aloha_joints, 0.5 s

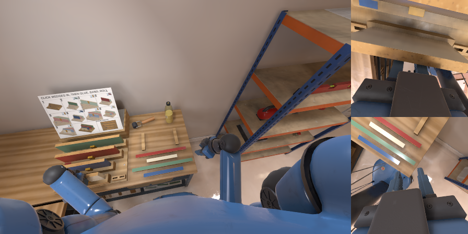R joints 9 -19 143 21 -107 -45, 345 -180 255, 30 30 -90, 71 -71 0, 36. L joints 49 -3 105 -2 -99 -47, 303 484 108, 2 6 -100, 4 -100 -6, 27. Torso joints 814. Base. Camera 101 -11 918, 58 -9 -81, -15 -99 0
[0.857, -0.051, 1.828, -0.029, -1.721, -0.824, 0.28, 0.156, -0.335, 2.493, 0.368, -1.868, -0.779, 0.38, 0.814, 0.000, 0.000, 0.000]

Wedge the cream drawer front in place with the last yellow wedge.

[0.873, 0.003, 1.665, -0.013, -1.678, -0.837, 0.01, 0.148, -0.332, 2.491, 0.364, -1.868, -0.772, 0.38, 0.814, 0.000, 0.000, -0.001]
